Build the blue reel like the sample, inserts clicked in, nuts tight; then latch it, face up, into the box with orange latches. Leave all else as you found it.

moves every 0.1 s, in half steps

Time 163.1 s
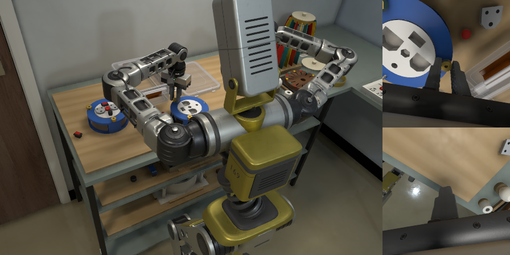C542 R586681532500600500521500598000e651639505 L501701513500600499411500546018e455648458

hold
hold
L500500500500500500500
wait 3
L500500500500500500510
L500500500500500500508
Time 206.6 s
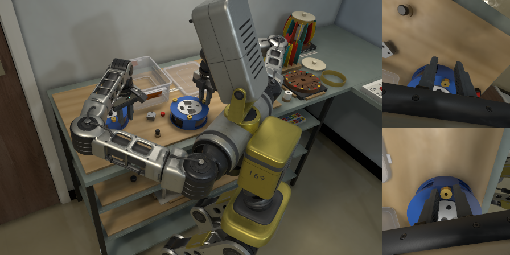C542 R532701513500600500576499435026e598648540 L458694469500600500428500431030e448645397

R499498502500404500500
R499498502500388500500
R500500500500384500500
R501500498500384500500
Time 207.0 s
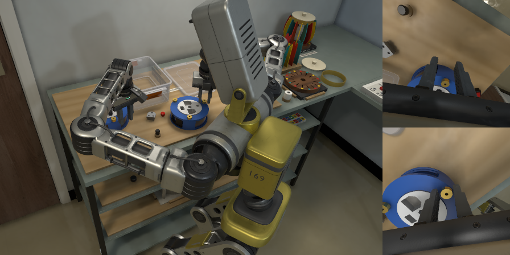C542 R531701514500600500600500506026e598647540 L458694469500600500428500431030e448645397

R500500500500384500500
R500500500500384500500e498496499
R500500500500384500500
R500500500500382500500
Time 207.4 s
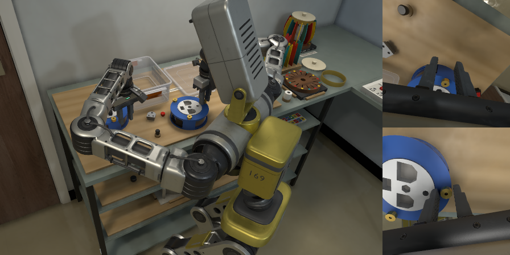C542 R531701513500600500561500579026e598647540 L458694469500600500428500431030e448644397

R500500500498384499500
R500500500498384499500
R500500500500384500500
R500500500500384500500e503496500
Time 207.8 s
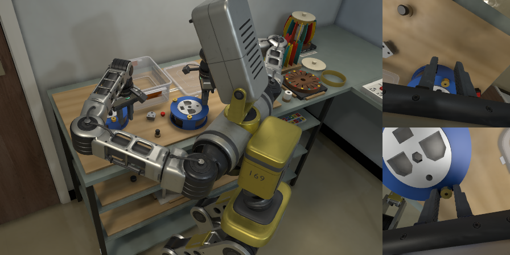C542 R531701513501600500480500598026e598648540 L458694469500600500428500431030e448645397

R500500500500384500500
R500500500500384500500
R500500500498384499500
R500498500498382499500
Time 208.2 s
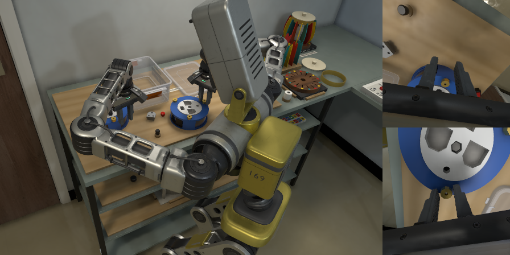C542 R531701513500600500413500549026e598648540 L458694469500600500428500431030e448645397

R500500500498382499500e500496500
R500500500500384500500
R500500500500384500500
R500500500500384500500
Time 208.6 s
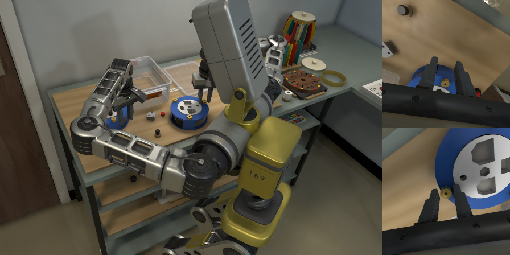C542 R531701513500600500406501466026e598648540 L458694469500600500428500431030e448644397

R500500500498384499500
R500500500498384499500
R500500500500384500500e501494498
R500500500500394500500
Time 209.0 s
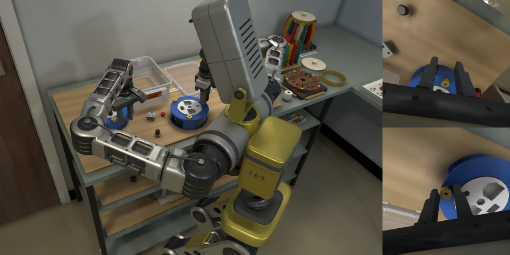C542 R531701513501600500464500407026e598648540 L458694469500600500428500431030e448645397

R500498500500412500500
R500500500498440499500
R500500500500472500500
hold
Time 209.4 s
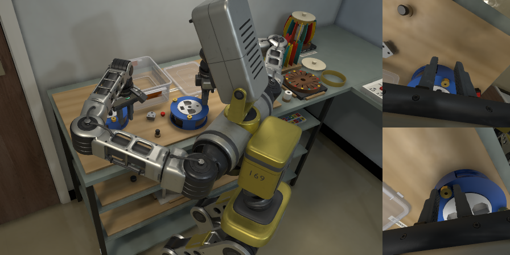C542 R531701513501600500509500400026e598648540 L458694469500600500428500431030e448645397

hold
hold
R500500500500500500474
hold
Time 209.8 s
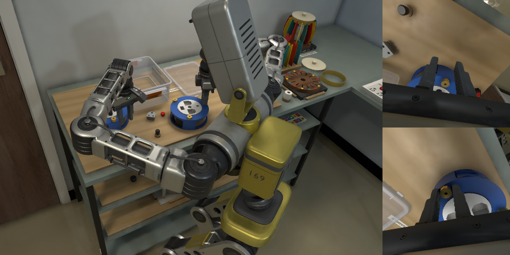C542 R531701513500600500510500400019e598648540 L458694469500600500428500431030e448645397

hold
hold
R500500500500516500500
R500500500500544500500
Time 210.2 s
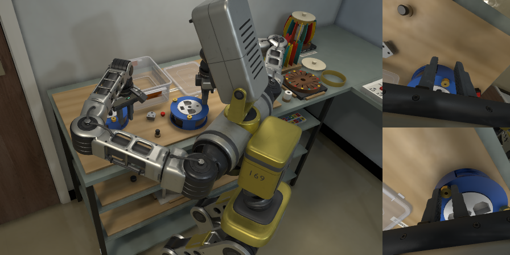C542 R531701513500600500501500400018e598648540 L458694469500600500428500431030e448645397

R500500500500574500500
R500500500500596500500
R500500500500610500500
R500500500500616500500
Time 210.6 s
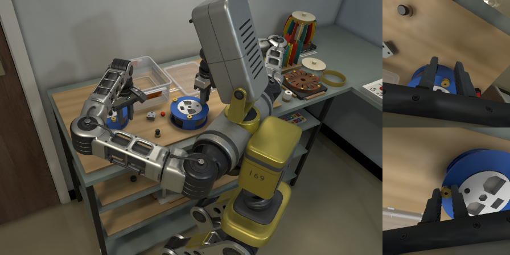C542 R531701513501600500435500424018e598648540 L458694469500600500428500431030e448645397

R500502500500616500500e501494498
R500502500502616501500
R500500500502616501500
R500502500500616500500
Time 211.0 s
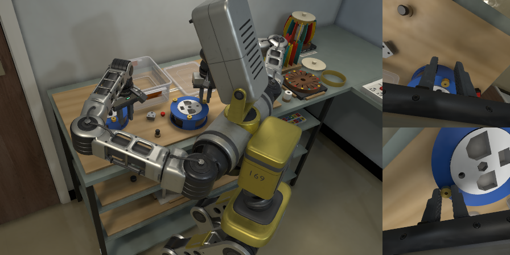C542 R531701513500600500400500499018e598648540 L458694469500600500428500431030e448645397

R500502500500618500500
R500502500500618500500
R500502500500616500500e498496499
R500502500500616500500
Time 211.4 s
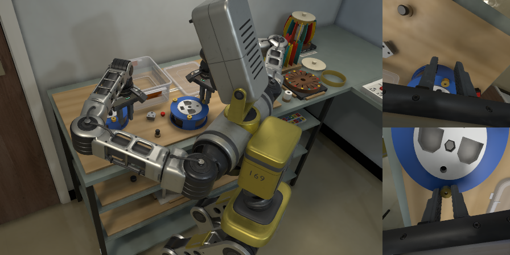C542 R532701513501600500434501575018e598648540 L458694469500600500428500431030e448645397

R499502502500616500500
R499502502502616501500
R499502502502616501500
R499502502500618500500e498496499
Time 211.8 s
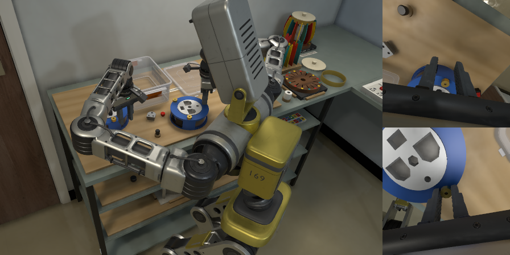C542 R532701513500600500514500599018e598648540 L458694468500600500428500431030e448645397

R499502502500618500500
R499502502501616498500
R499502502503616500500
R499502502502616501500
